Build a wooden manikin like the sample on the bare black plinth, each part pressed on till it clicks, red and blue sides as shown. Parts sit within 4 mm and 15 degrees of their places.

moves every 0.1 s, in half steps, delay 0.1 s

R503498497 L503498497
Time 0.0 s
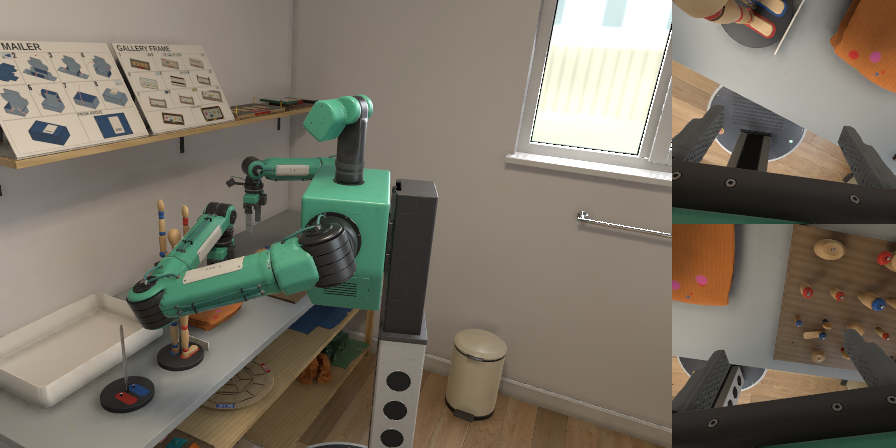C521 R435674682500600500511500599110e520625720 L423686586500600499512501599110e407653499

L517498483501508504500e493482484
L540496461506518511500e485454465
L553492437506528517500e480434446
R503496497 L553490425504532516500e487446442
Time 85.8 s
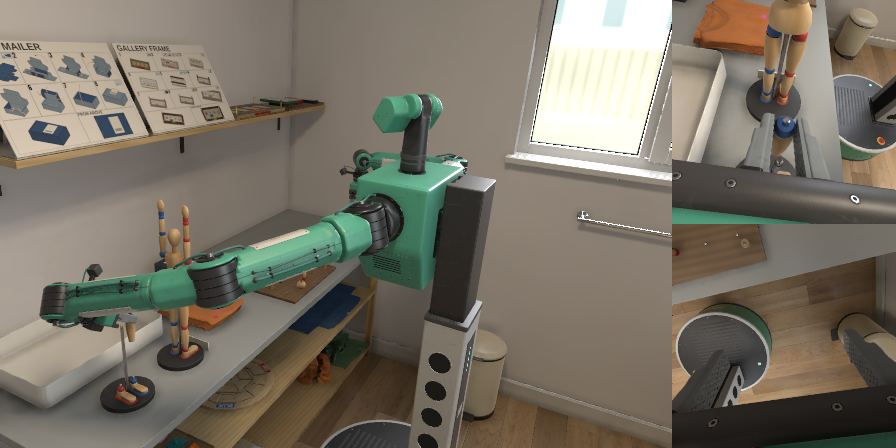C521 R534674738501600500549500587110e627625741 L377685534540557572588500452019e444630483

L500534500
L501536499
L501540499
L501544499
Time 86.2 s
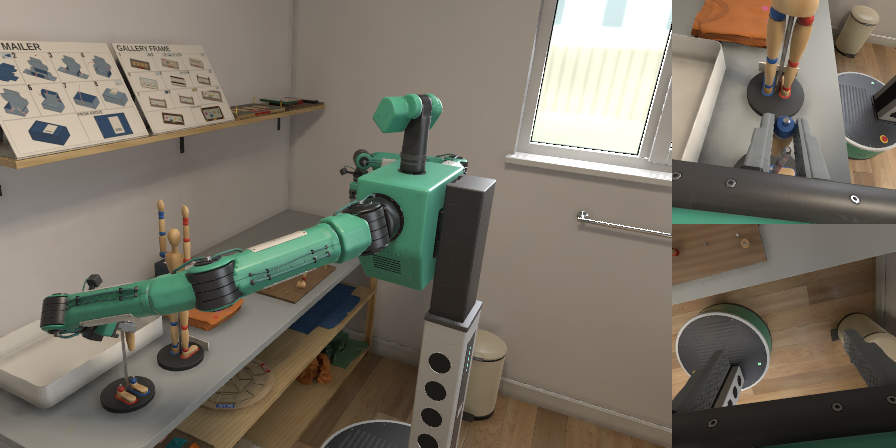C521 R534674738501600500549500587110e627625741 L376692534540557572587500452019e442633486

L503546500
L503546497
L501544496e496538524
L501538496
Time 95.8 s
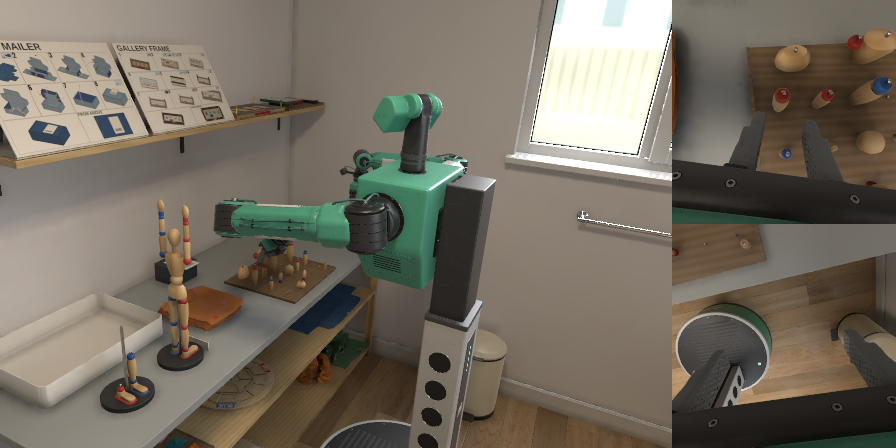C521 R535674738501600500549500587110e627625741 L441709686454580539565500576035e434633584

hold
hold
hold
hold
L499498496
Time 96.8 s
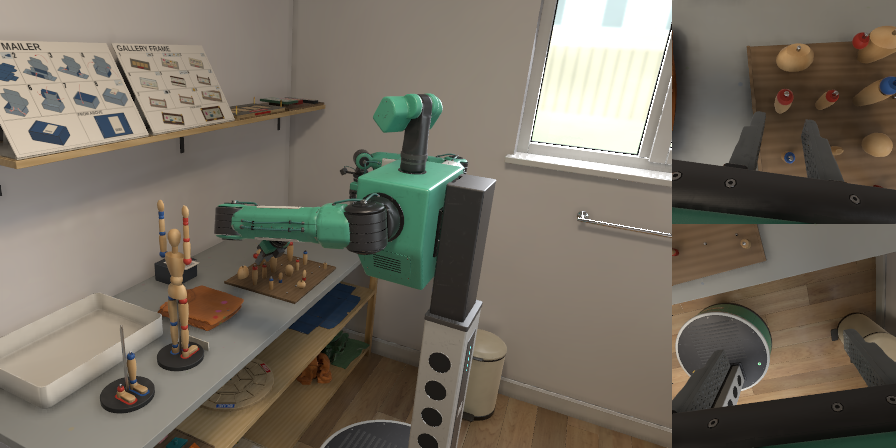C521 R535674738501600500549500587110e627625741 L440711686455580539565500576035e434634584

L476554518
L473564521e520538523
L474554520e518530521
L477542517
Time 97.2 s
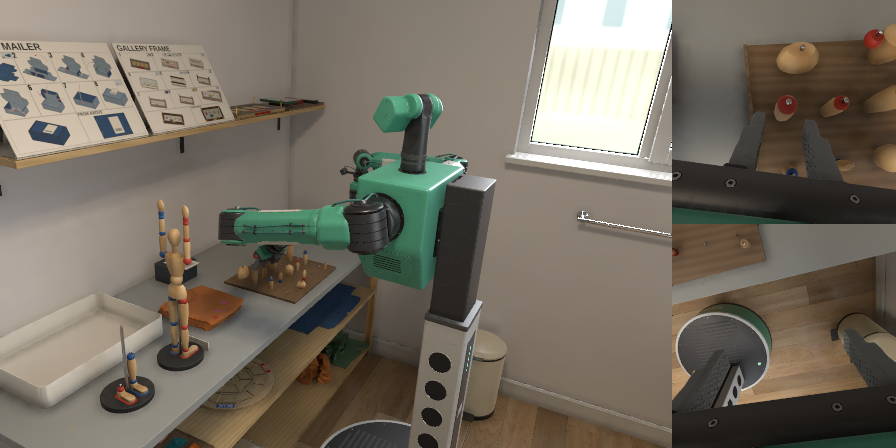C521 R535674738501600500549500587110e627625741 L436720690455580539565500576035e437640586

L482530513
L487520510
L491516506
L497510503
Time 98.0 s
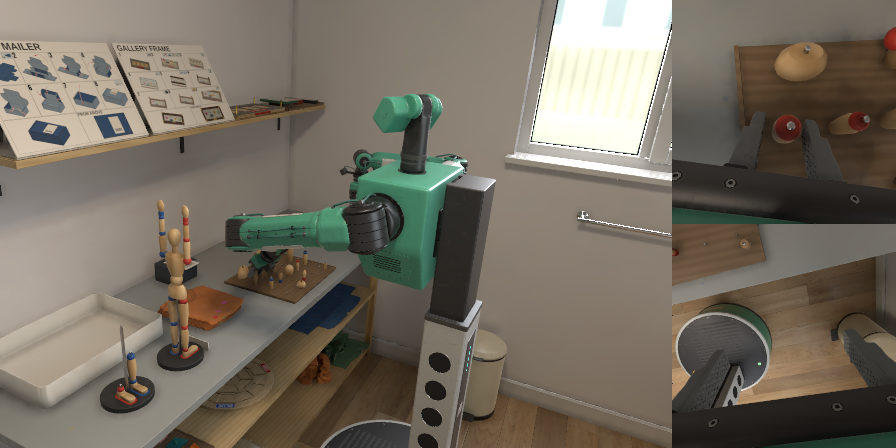C521 R535674738501600500549500587110e627625741 L431729694455580539565500576035e440646590

hold
hold
hold
hold
L501482499
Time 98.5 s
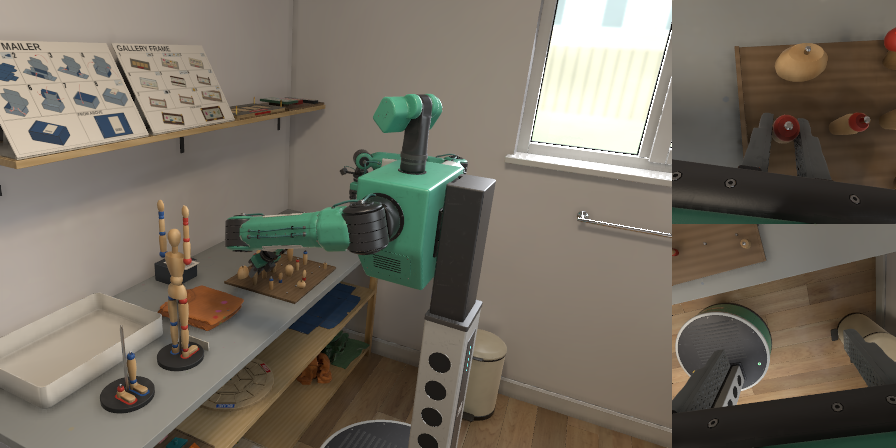C521 R535674738501600500549500587110e627625741 L431729694455580539565500576021e440646590

L501464499
L503446497e490468499
L507436496e489460497
L510414496e486446497
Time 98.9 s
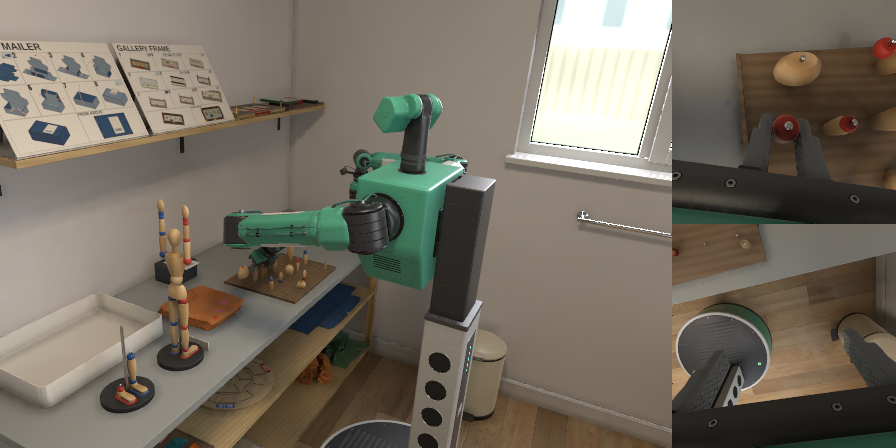C521 R535674738501600500549500587110e627625741 L432723694455580539565500576021e439642589

L514400497e486444494
L517388497500498500500e489440497
L518388493e490438496
L517386492500498500500e492434494
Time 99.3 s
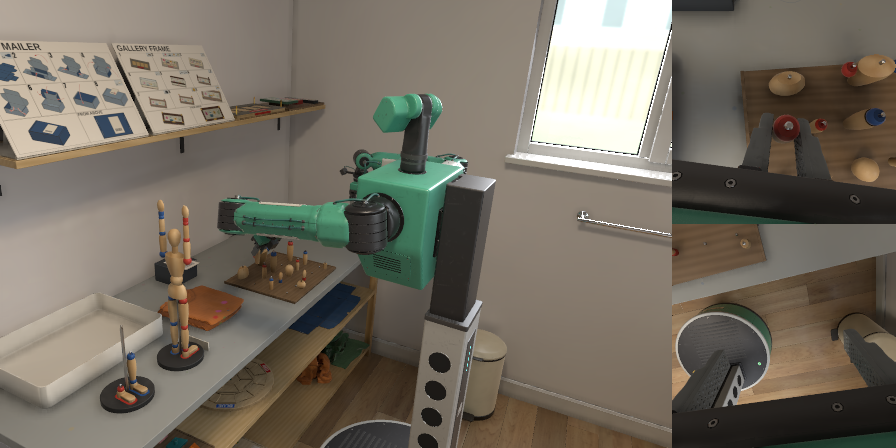C521 R535674738501600500549500587110e627625741 L434703694455580539565500576021e436630587

L516388490e492438491
L514384489e494438489
L514388483e496440487
L513384482e499434487
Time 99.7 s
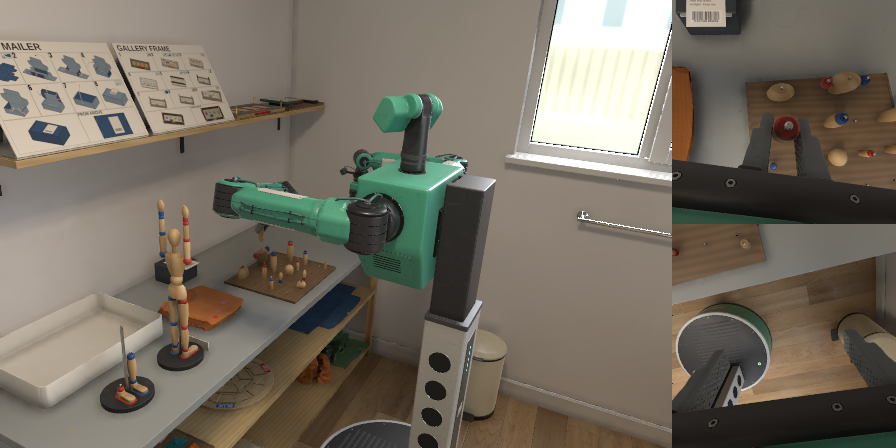C521 R535674738501600500549500587110e627625741 L437682692454580539565500576021e434616585

L511386480e499436482
L509388477e500440480
L506388472e500442475
L504388467500502500500e500444472
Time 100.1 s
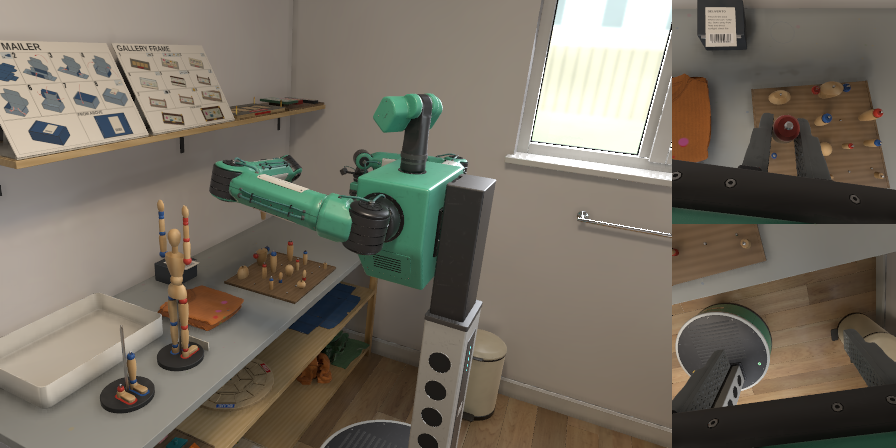C521 R535674738501600500549500587110e627625741 L440655688454580539565500576021e433602581

L503390463e500446466
L497390458500504500500e500448460
L494396455499504499500e500454458
L490398448499506499500e499458450
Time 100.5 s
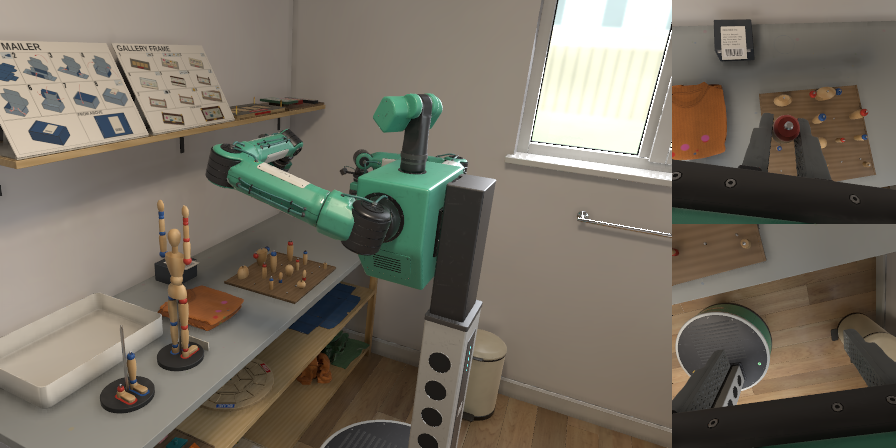C521 R535674738501600500549500587110e627625741 L441632681455580540566500575021e433591573

L485402439499506501500e499462445
L479408433500508500500e497468435
L473414428499508499500
L468422419499510499500
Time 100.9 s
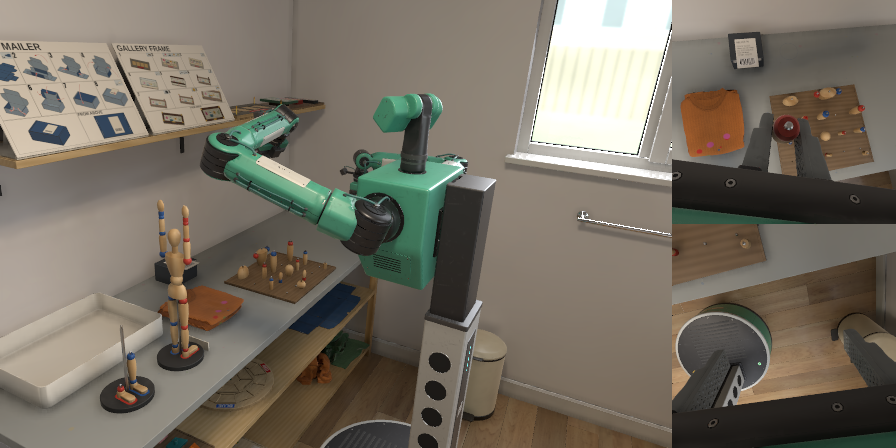C521 R535674738501600500549500587110e627625741 L439614671457580541569500572021e432582560

L462434414500512500500
L458446409500512500500
L455452407499512499500
L451460405497512500500e500512412
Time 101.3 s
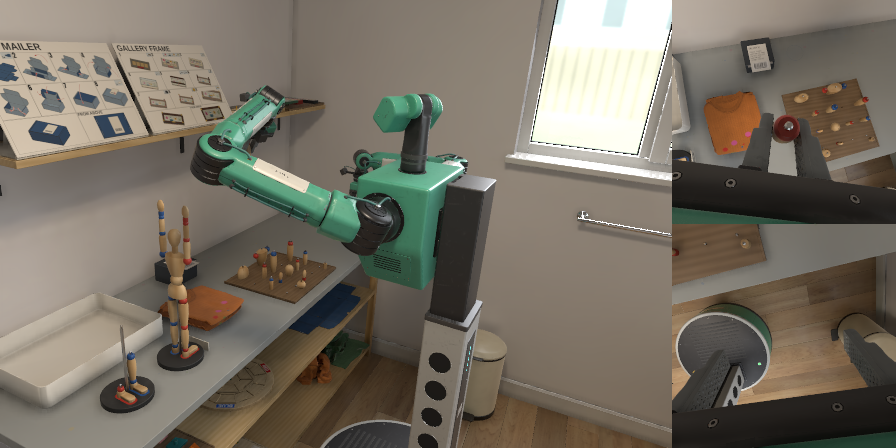C521 R535674738501600500549500587110e627625741 L430598652462581545576500565021e431581542

L449468404499514501500e503518409
L448476402500514500500e506524412
L447484401499514499500e507530417
L445490399499514499500e510532419
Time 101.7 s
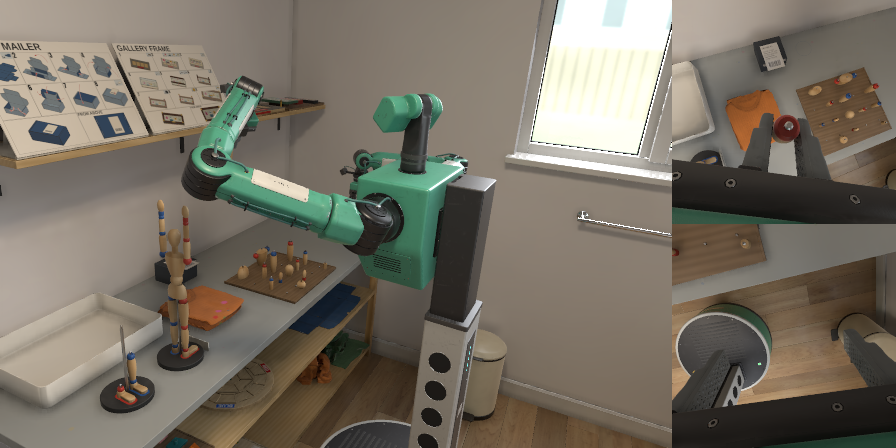C521 R535674738501600500549500587110e627625741 L420591632467581548582500557021e432585522

L444494401499514499500e513534425
L444500401499516499500e516536428
L445504402499516501500e517534435
L445508402499516501500e520534435
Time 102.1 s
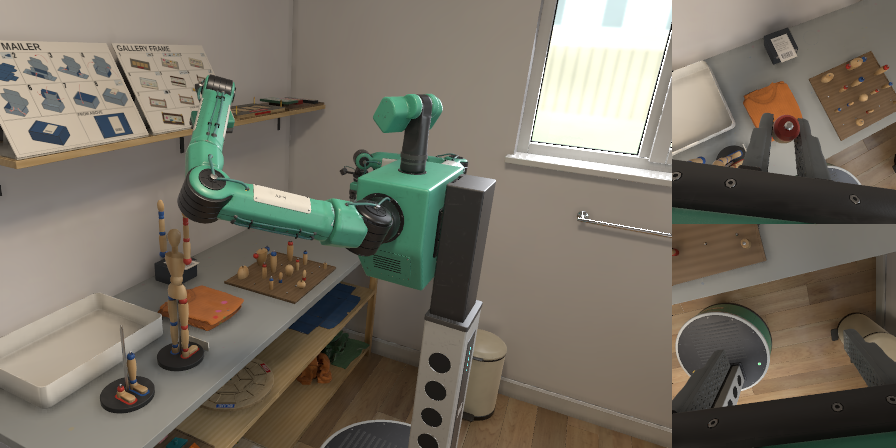C521 R535674738501600500549500587110e627625741 L408590612473582551588499547021e435592505

L445514402499516499500
L445516402499516499500
L445520402499516501500
L445526405499516501500
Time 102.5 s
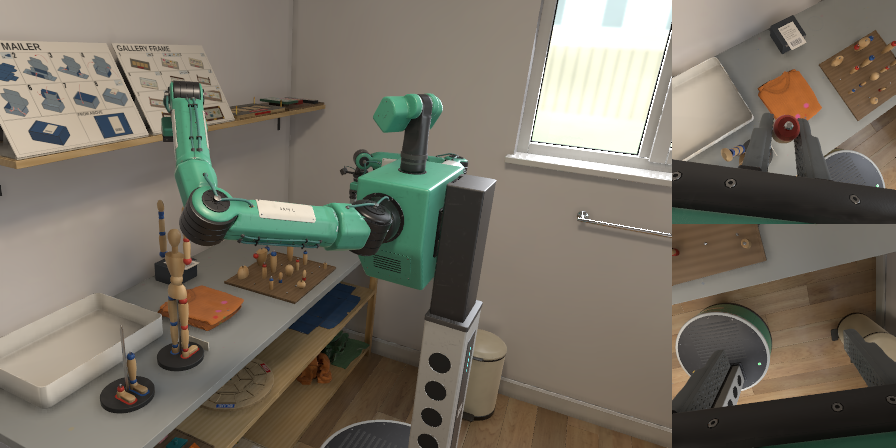C521 R535674738501600500549500587110e627625741 L396593592480582553593499536021e439599492

L447530406499518499500
L448534408499518499500e520522466
L449538409499516501500e517516472
L451542408499516501500e516518476
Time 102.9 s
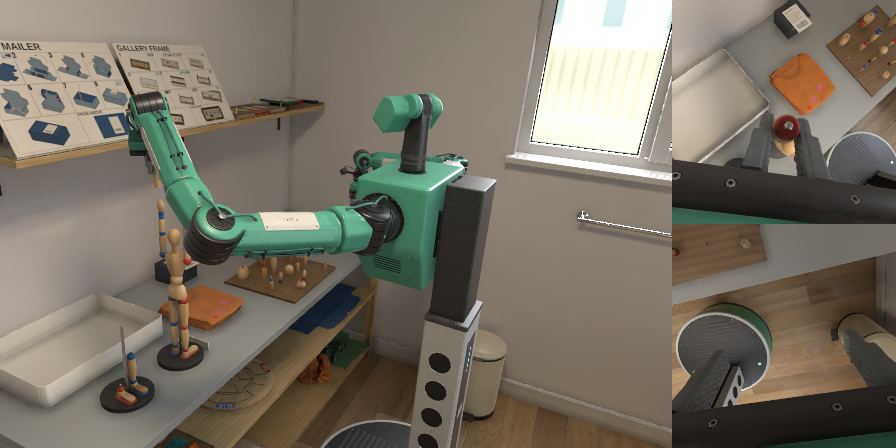C521 R535674738501600500549500587110e627625741 L386598574486582555597499525021e443605484

L451546411499518501500e510518484
L454550414500520500500
L455558415499520499500
L459564419499518499500
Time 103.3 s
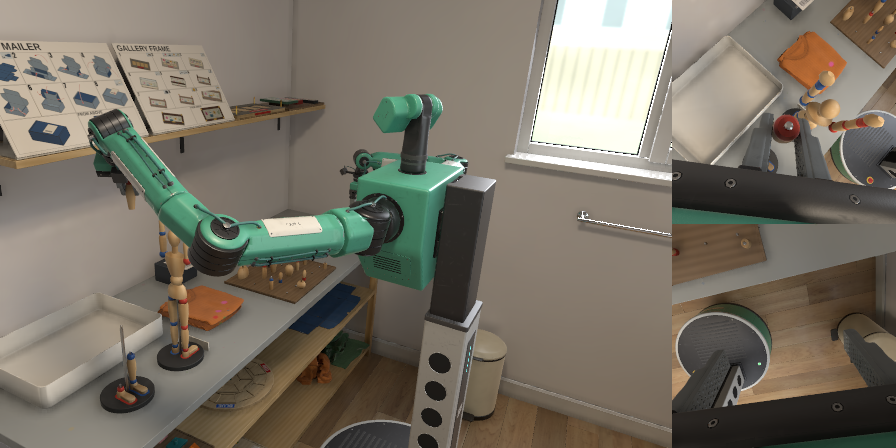C521 R535674738501600500549500587110e627625741 L374609553494582556599500510021e446609480

L462570422499518501500
L466578426499520501500
L471584433500522500500
L479592442500522500500e491516508
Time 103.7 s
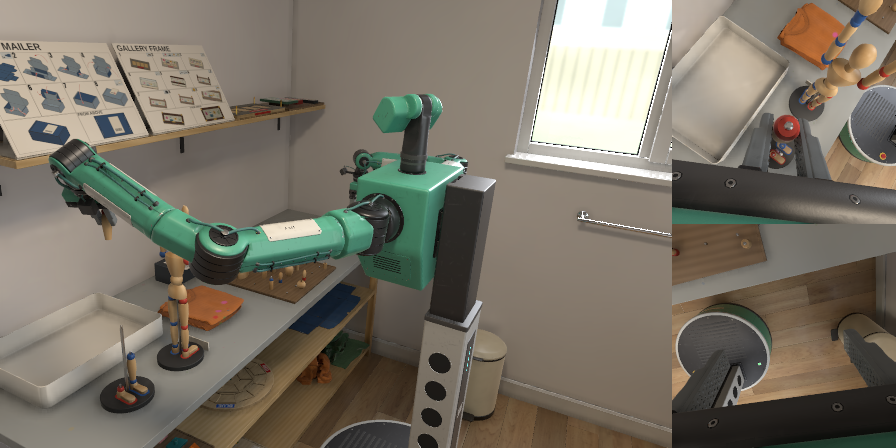C521 R534674738501600500549500587110e627625741 L365624537503582557600500496021e446613479

L485596450500520500500e497518506
L492600455500520500500e494524508
L497604463500520500500e491528511
L502608470500518500500e491530511
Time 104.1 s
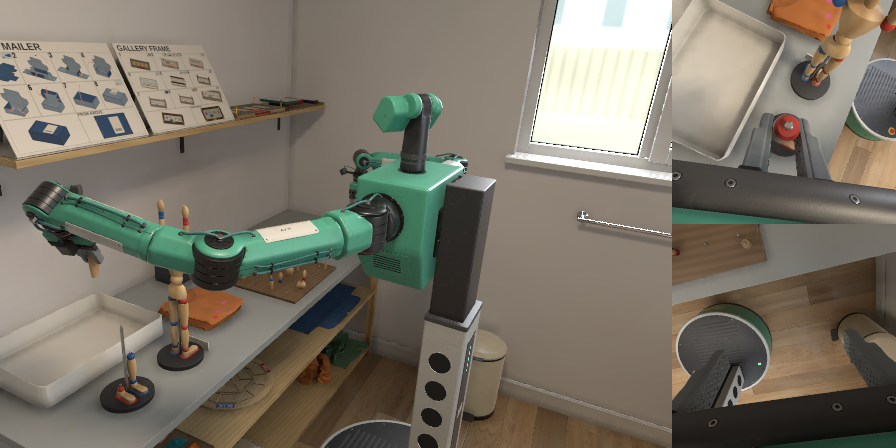C521 R534674738501600500549500587110e627625741 L361645526512582556598499481021e445618480

L507608479501518501500e494530508
L513612484501518501500
L516610490500516500500
L520610497501516499500
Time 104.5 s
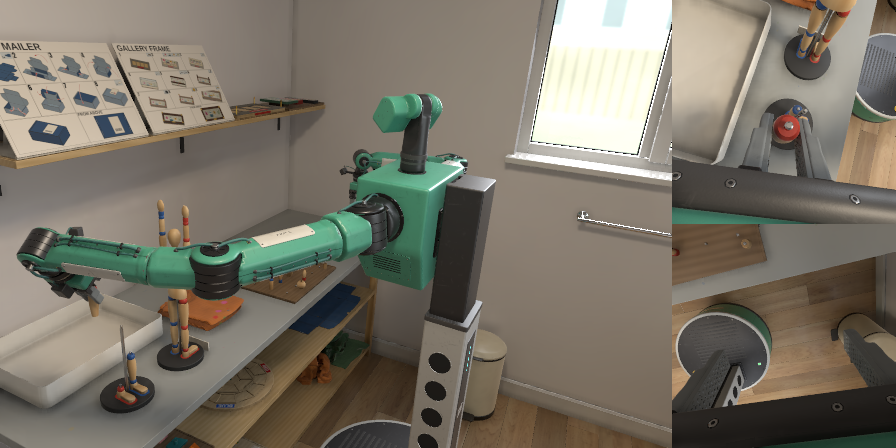C521 R534674738501600500549500587110e627625741 L362668521519581555595500467021e444624482

L523608503501514499500
L524608507501512499500
L525608509501512501500e491536517
L524600510501510501500
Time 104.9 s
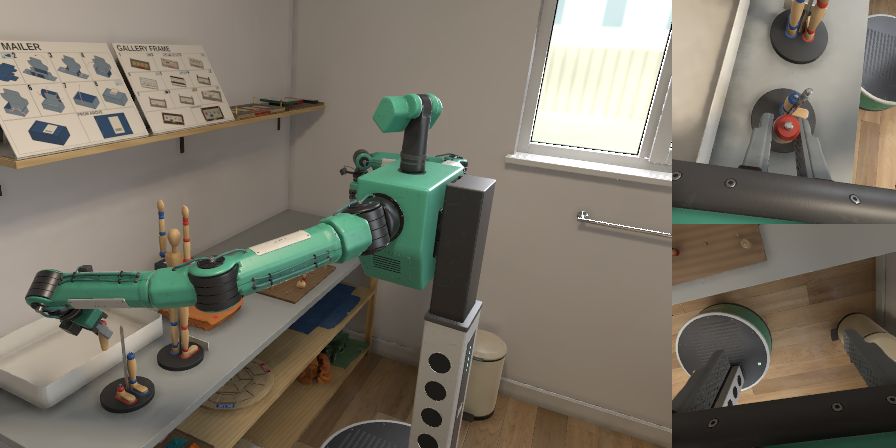C521 R534674738501600500549500587110e627625741 L366692521526580554591499458021e443633484

L521586510500508500500
L518570510500506500500
L513552504500504500500
L507526501
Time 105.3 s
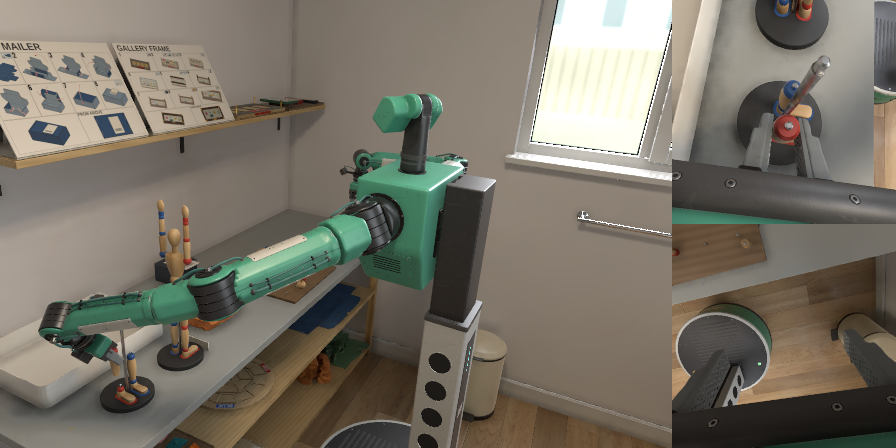C521 R534674738501600500549500587110e627625741 L370711523529580552588500452021e442640488

L504506501
L503498500
hold
hold
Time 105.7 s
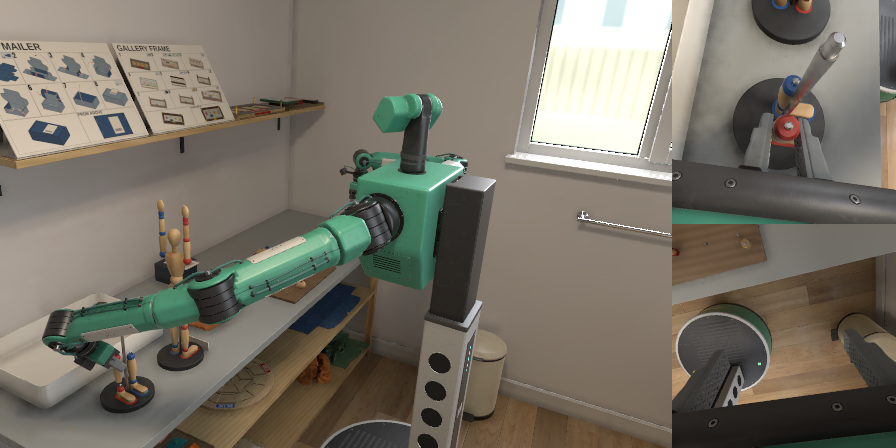C521 R535674738501600500549500587110e627625741 L370715524529580552587500451021e442642489

L503504500
L503510500
L503510500
L503508500
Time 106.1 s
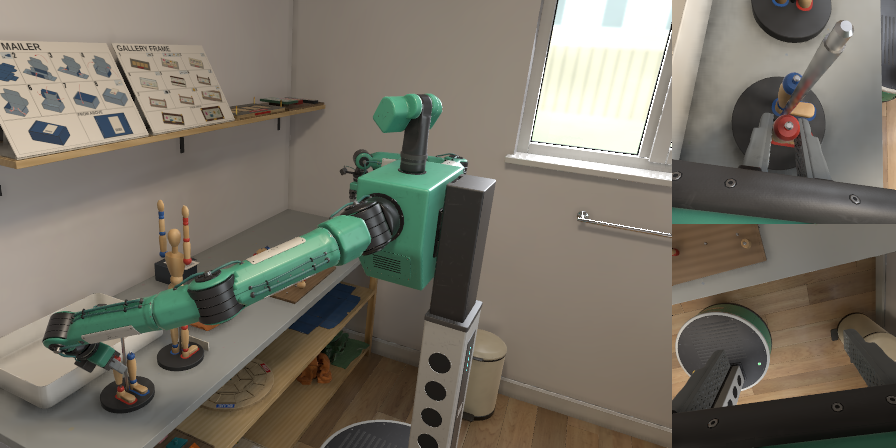C521 R534674738501600500549500587110e627625741 L370716524529580552587499451021e442642489

L503506500
L503508500
L503512500
L504520501
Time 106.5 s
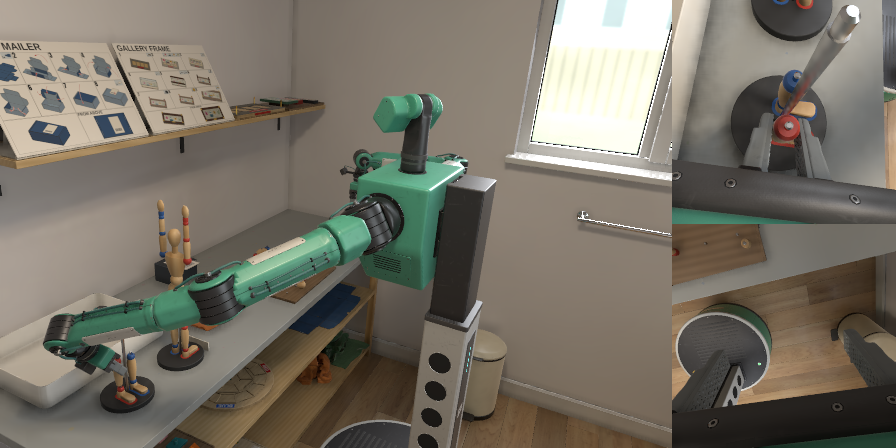C521 R535674738501600500549500587110e627625741 L370717524529580552587500451021e442643490

L504528504
L506536506
L504536504
hold
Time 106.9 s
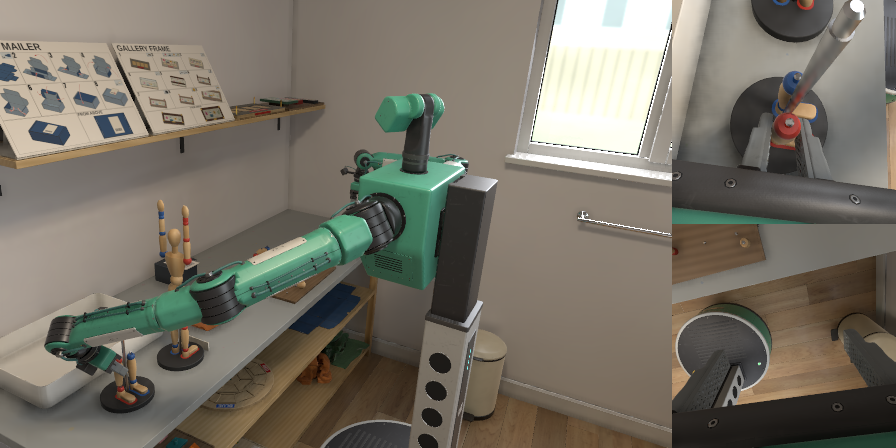C521 R535674738500600500549500587110e627625741 L371718524529580553587500452022e441644491

L501512496
L499498493
L499494493
hold
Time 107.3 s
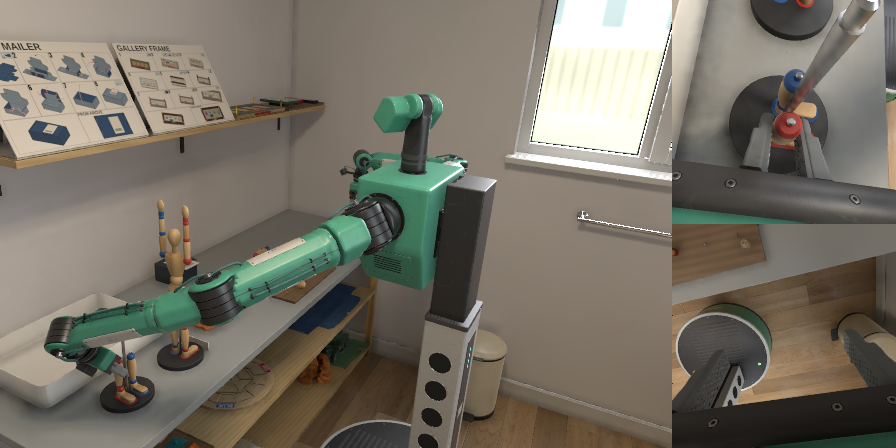C521 R534674738501600500549500587110e627626741 L370719524530580552587499451021e442645491

hold
hold
hold
hold
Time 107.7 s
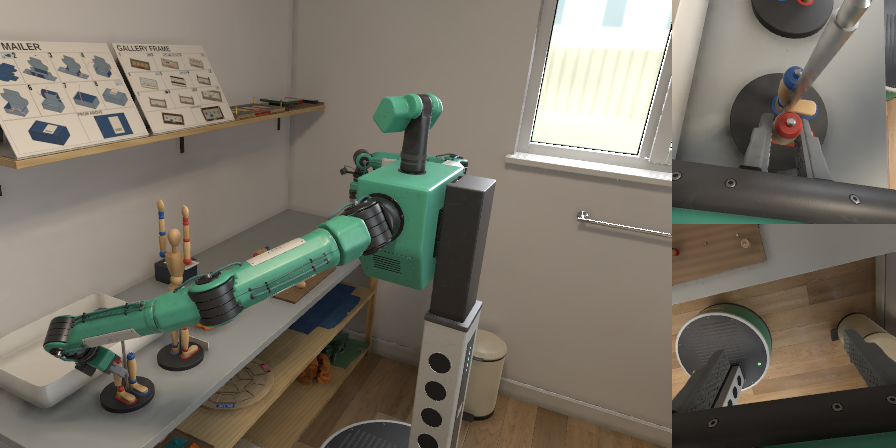C521 R535674738501600500549500587110e627625741 L370718523529580552587500451021e442644490

hold
L504498501
hold
L504498501
hold
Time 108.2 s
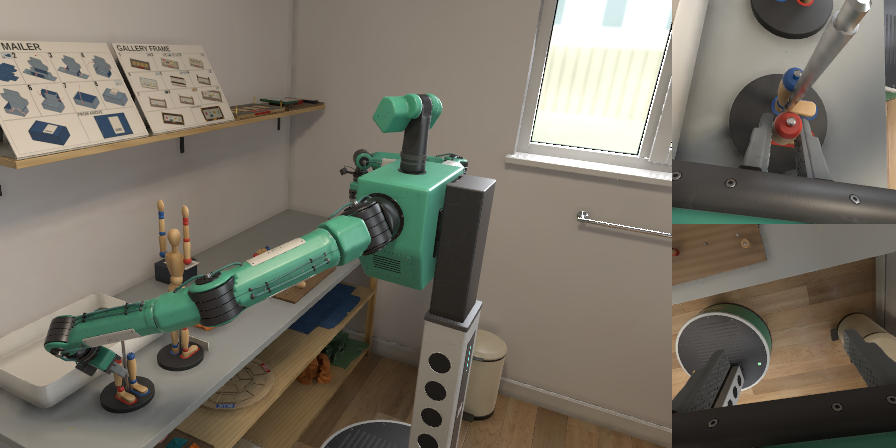C521 R535674738501600500549500587110e627625741 L371719524529580552587500451021e442644490

hold
L501496499
L501494499
L503494500
hold
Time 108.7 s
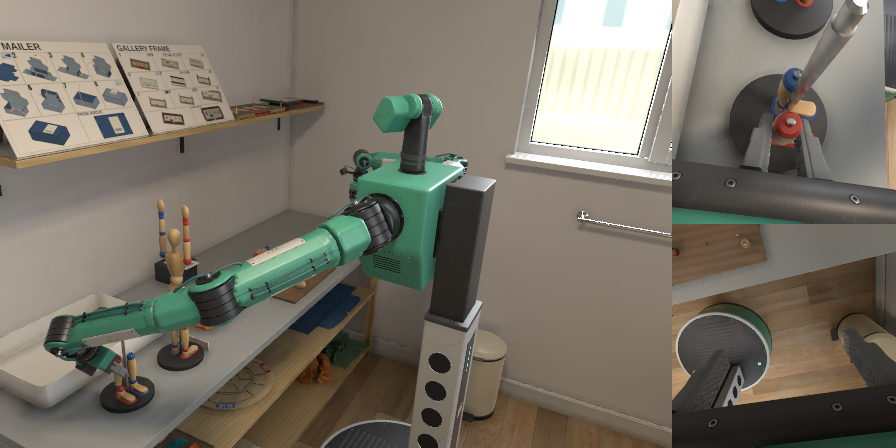C521 R534674738501600500549500587110e627625741 L370718524529580552587500451021e442644490

hold
hold
L503492500
L503488500
L503484500
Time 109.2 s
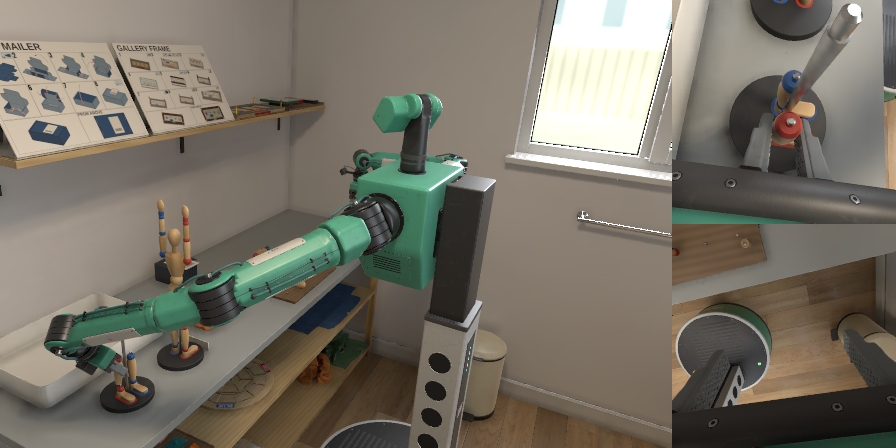C521 R534674738501600500549500587110e627625741 L371717524529580552587500451021e442644489

L501486501
L501490499
L501494499
Le496494504
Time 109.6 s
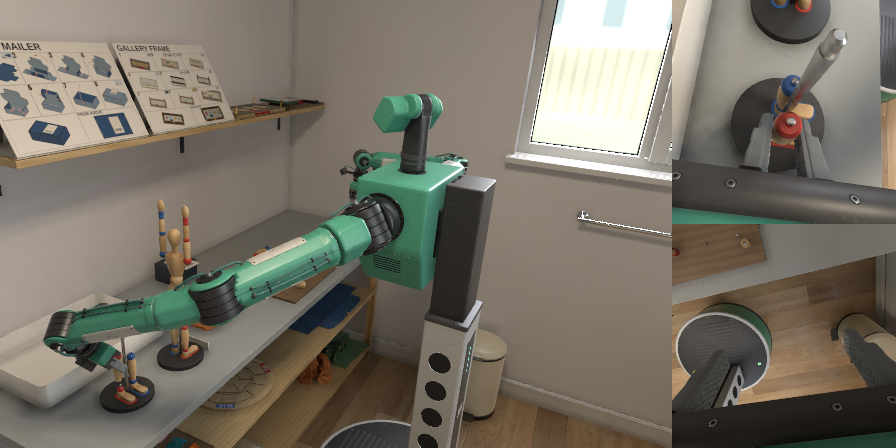C521 R535674738501600500549500587110e627625741 L371715524529580552587500451021e443643488

hold
hold
hold
L504504501508500497500
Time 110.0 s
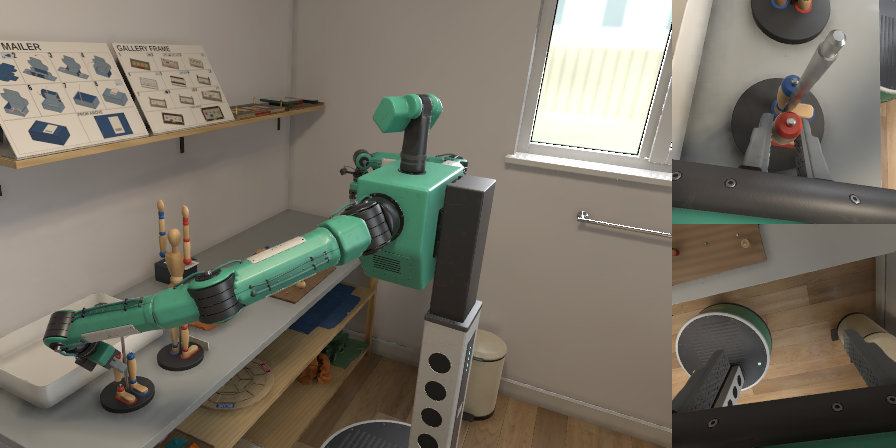C521 R534674738501600500549500587110e627625741 L371715524529580552587500451021e442642488

L506510500516500496500
L506514500513500496500
L503510500
L503508500
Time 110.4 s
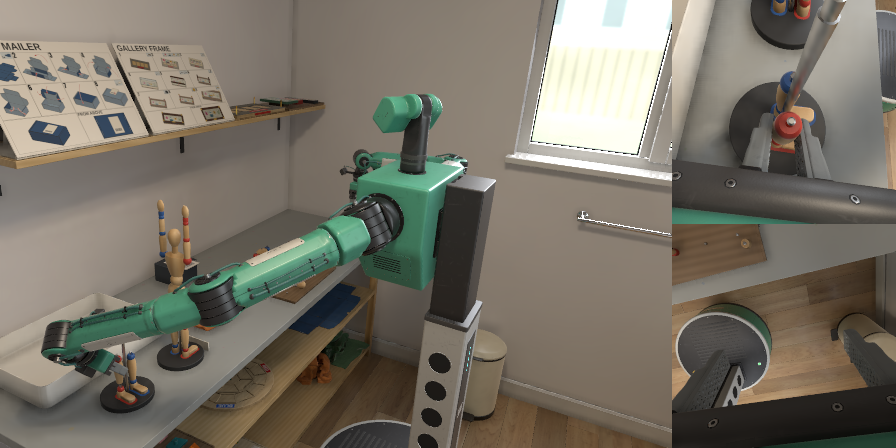C521 R534674738501600500549500587110e627625741 L371718524531575558587501451021e442645491

L503506500
L501508501
L501508501
L503512500
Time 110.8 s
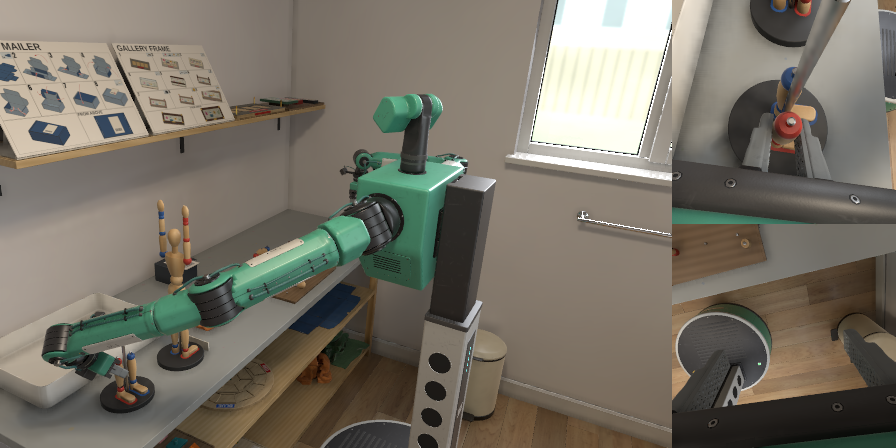C521 R535674738501600500549500587110e627625741 L371720524531575558587501451021e441646493

L503514500
L506518503
L507528507
L507528507
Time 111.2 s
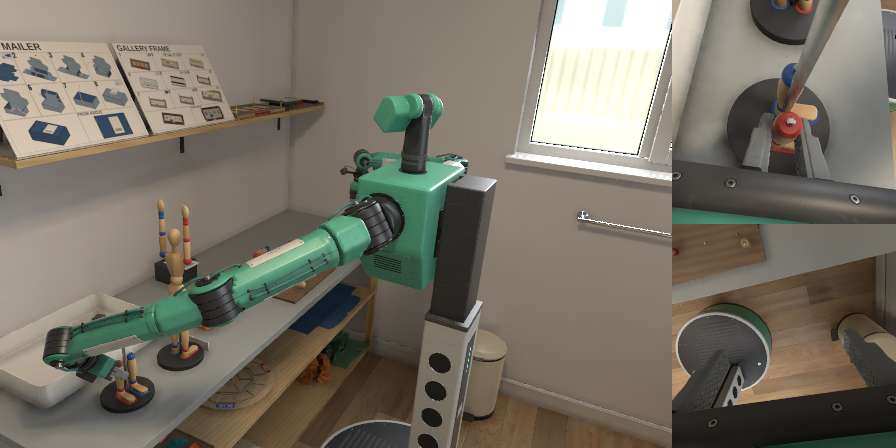C521 R535674738500600500549500587110e627625741 L371721524531575559588502452021e441647494

L507524504
L503508500
L501494496
L501490496
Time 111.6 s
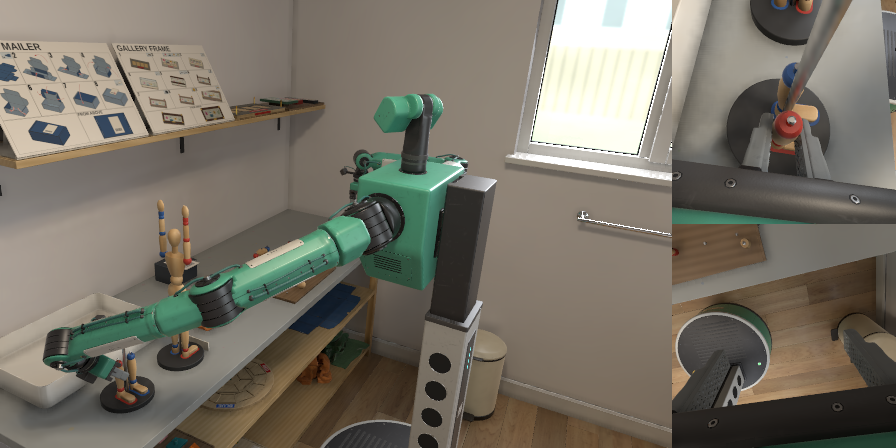C521 R535674738501600500549500587110e627626741 L371721524532575559587501452021e441648495

L501490496
hold
hold
L501494499
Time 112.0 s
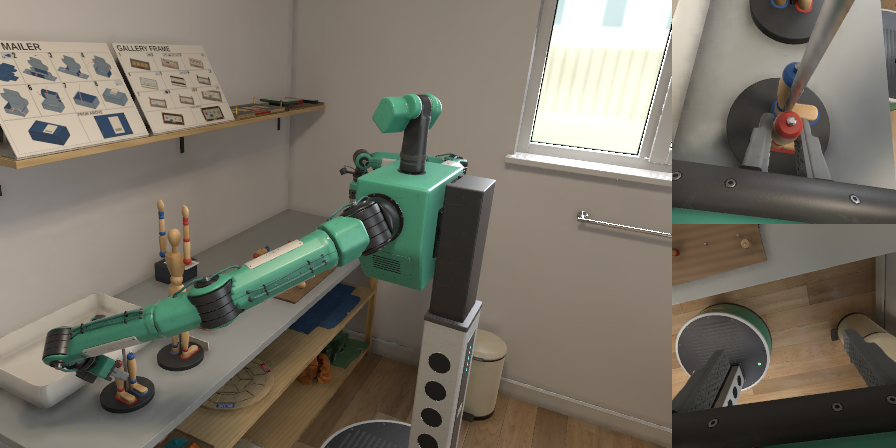C521 R534674738501600500549500587110e627625741 L371721524531575558587501451021e441647494

L501498499499500501511
hold
L503500500
hold
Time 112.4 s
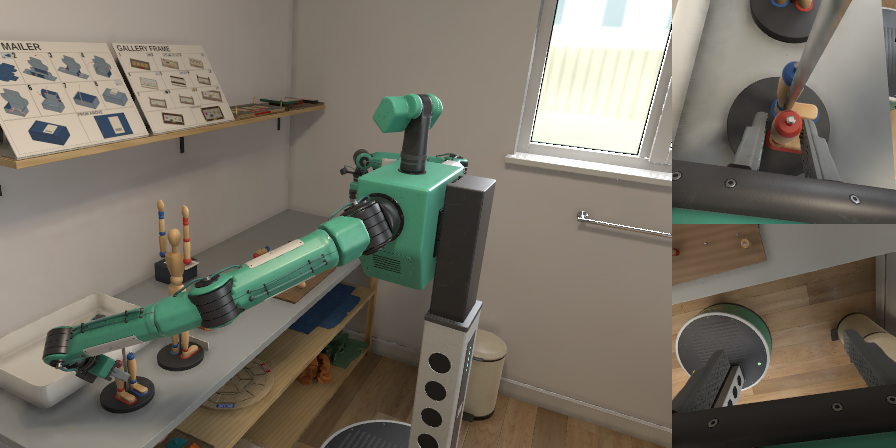C521 R535674738501600500549500587110e627625741 L371721524531576558587501451032e441647494

L501496499
L494478486500500497500
L486456472
L483430472499498499500
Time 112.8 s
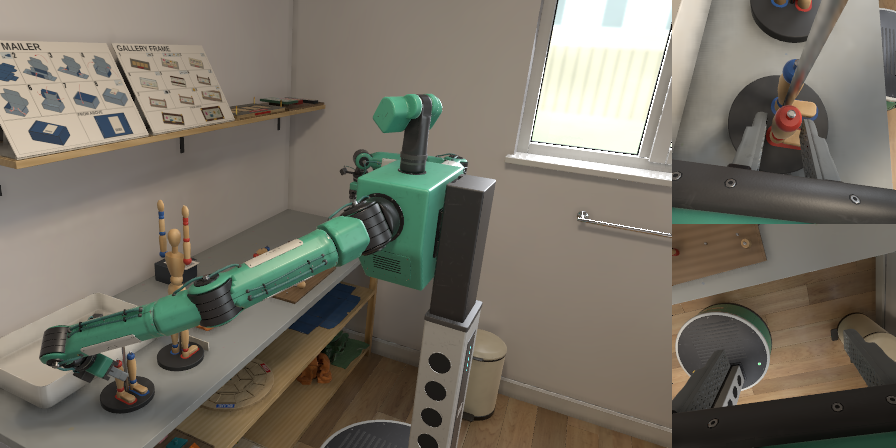C521 R534674738501600500549500587110e627625741 L370720523532575558587501451032e440647494

L486408477497494500500e499452476
L489390486499490501500e509442458
L493384496499488501509
L496384504499486501500
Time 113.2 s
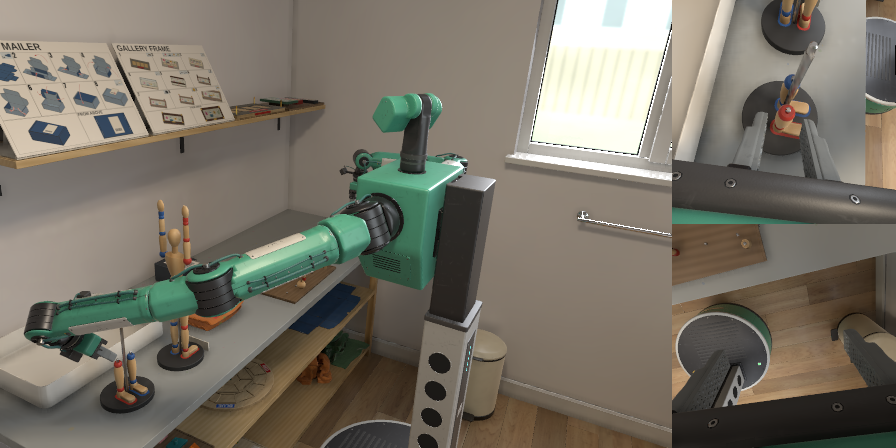C521 R534674738501600500549500587110e627625741 L366700518529576558590500456032e441638490

L499384510499486501500
L500384514497486500500
L501384518497486500500e513456476
L503384525499484501500
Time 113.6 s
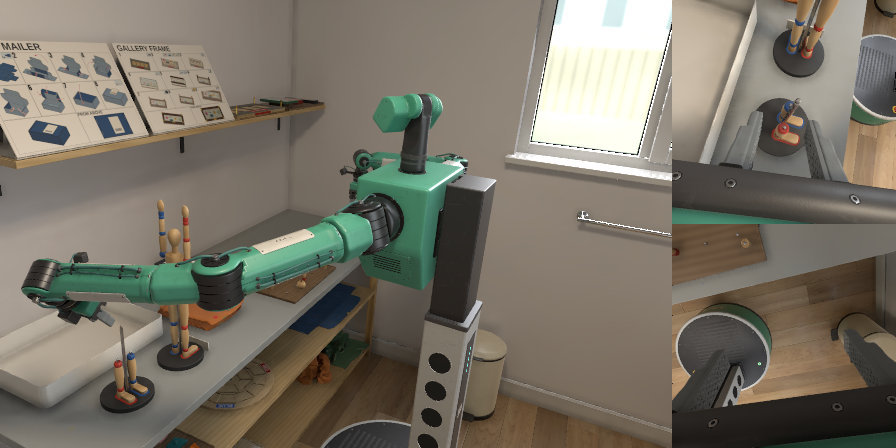C521 R535674738501600500549500587110e627625741 L366676520522577559594499465041e446629480

L506386528499482501500
L510390533499484501500
L513390538497484500500
L515392544497484500500
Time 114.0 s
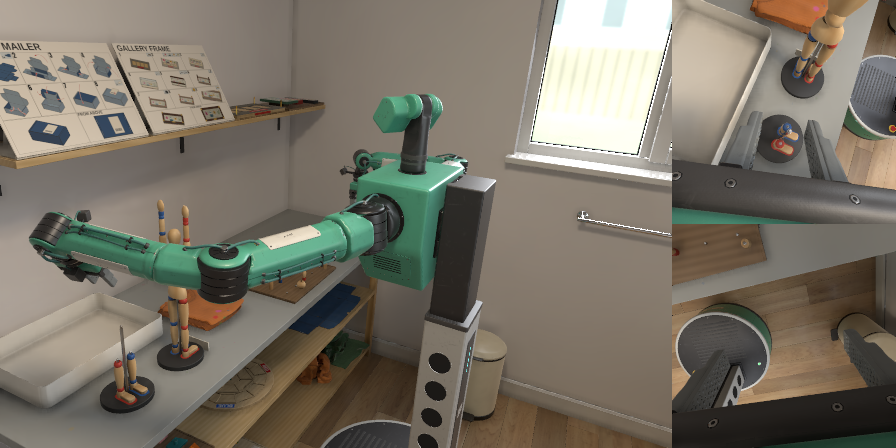C521 R535674738501600500549500587110e627625741 L367655525515579560597500476041e449621475

L518396550496482501500
L521400555497482503500
L525404559499484501500e497474506
L529410567497484500500
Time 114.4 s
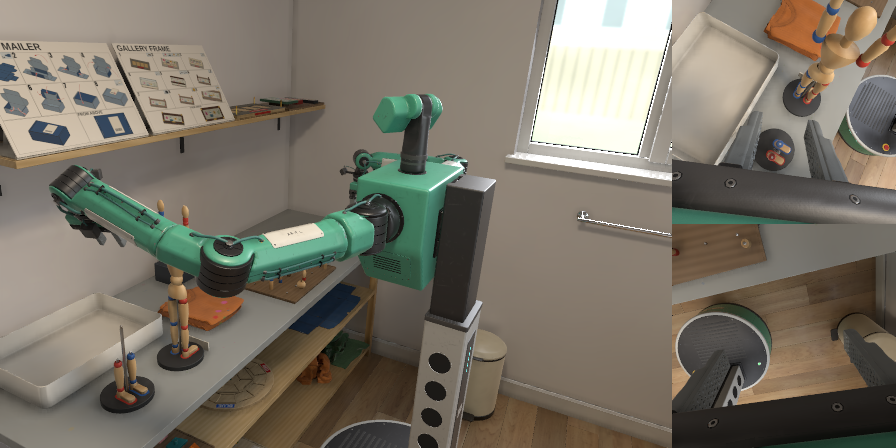C521 R534674738501600500549500587110e627625741 L371631537506581559599500490041e450617474

L532418572497484500500
L537426579497486500500
L539432582497486500500
L544440586497486500500
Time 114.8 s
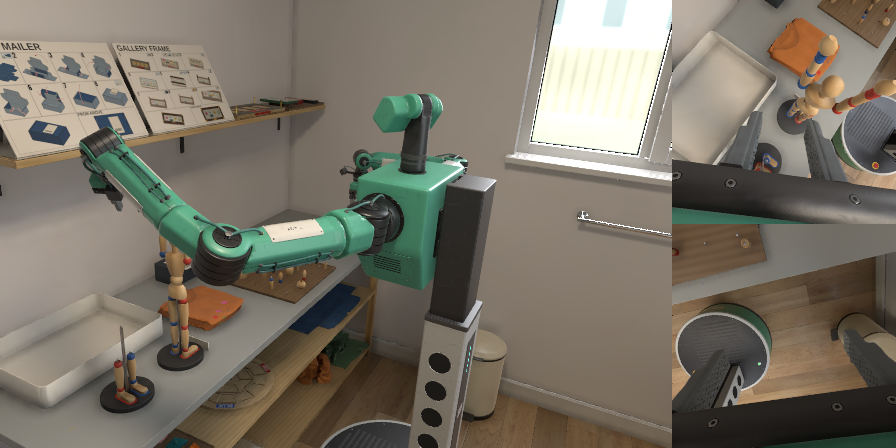C521 R535674738501600500549500587110e627625741 L377615553499582557600500501041e448612477

L546448589500486500500e480478528
L549456595500488500500e477474534
L552462595497488500500
L551470596497490500500
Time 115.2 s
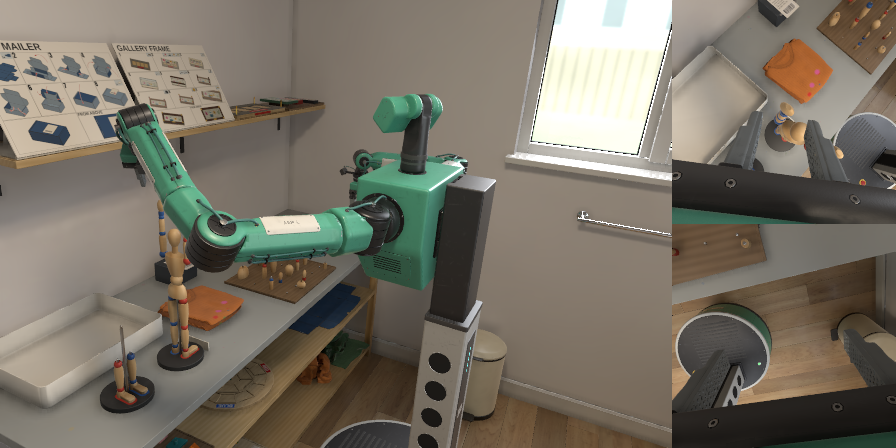C521 R535674738501600500549500587110e627625741 L387605572494583555599500511041e444608483

L552476598500490500500
L552482598500490500500e474478548
L553486599499490499500e474472554
L555490601499492499500
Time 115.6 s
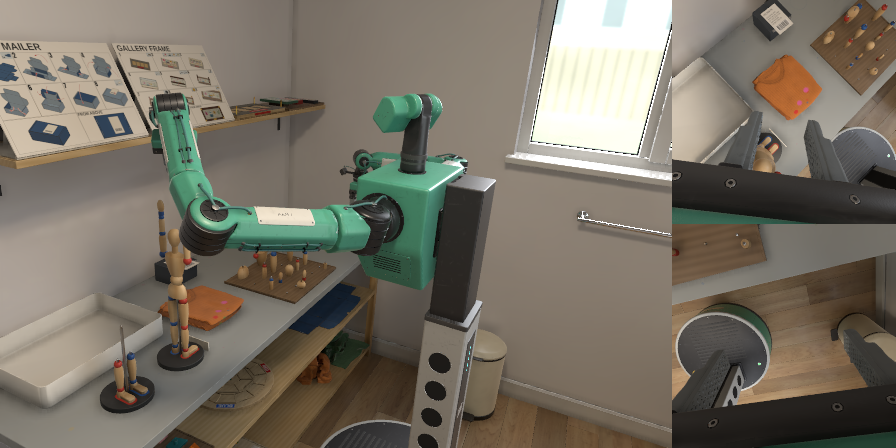C521 R534674738501600500549500587110e627625741 L395601590490584553598500518041e438603492

L555496601497492500500
L553502599497494500500
L553506596500494500500e479478569
L553508596500494500500e481476572
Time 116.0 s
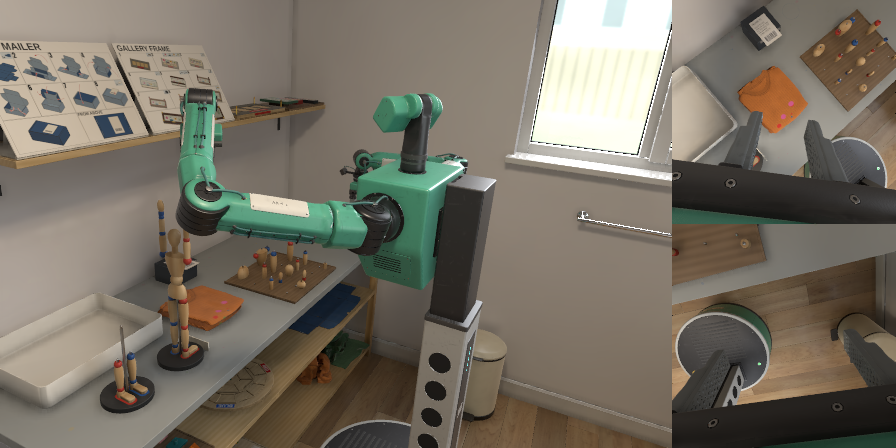C521 R535674738501600500549500587110e627625741 L408600615487586550597500525041e433598506

L555512598500494500500e483478579
L553516596500494500500e484482583
L553522596499494499500e487486586
L552524595499494499500e490488589
